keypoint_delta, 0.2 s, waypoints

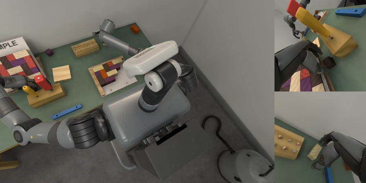R -163 824 796, -2 100 4, -30 -4 95, 81, tips 17 -2 123, 28 95 125, 6 95 125, -13 40 66. L -582 834 367, -7 97 24, -90 4 -43, 45, tips 17 -16 124, 26 -78 125, 6 -78 125, -13 -40 66. Base. Camera 905, 9 91 40, 99 -10 0

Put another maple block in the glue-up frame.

R494508523489500490513501505t500499500i500499500m500500500r500500500 L500500500496500498504500502t500501500i500499500m500499500r500500500 B500500500
